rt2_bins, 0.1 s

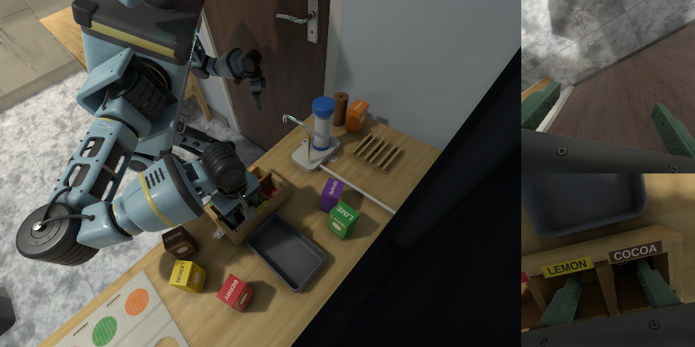R 290 -458 825, 0 -1 -100, -75 -66 0, 66. L 319 252 631, 0 0 -100, 0 100 0, 110. Base. Camera 412 -752 1399, -11 58 -81, 99 -3 -15

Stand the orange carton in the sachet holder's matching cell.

0 128 128 129 128 128 128 93 128 128 128 128 128 128 0 128 128 128
